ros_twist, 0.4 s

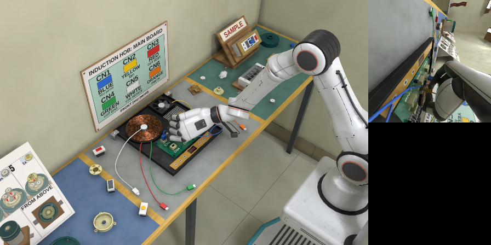R 715 131 49, 86 1 -50, 0 100 2, 2, tips 24 49 154, 26 81 157, 10 64 89, -14 62 79, -31 60 71. Base. Camera 10 858 1153, 45 -52 -73, -75 -66 0

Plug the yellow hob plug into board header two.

twist: {linear: {x: 0.000, y: 0.000, z: -0.008}, angular: {x: 0.04, y: 0.03, z: 0.00}}
gripper: {position: 0.001}
thumb: {thumb_x: 0.001, thumb_y: 0.003, thumb_z: -0.002}
index: {index_x: 0.001, index_y: -0.005, index_z: -0.003}
middle: {middle_x: 0.000, middle_y: 0.000, middle_z: 0.000}
ring: {ring_x: 0.000, ring_y: 0.000, ring_z: 0.000}
little: {little_x: 0.000, little_y: 0.000, little_z: 0.000}
cmd_vel: {linear: {x: 0.000, y: 0.000}, angular: {z: 0.000}}
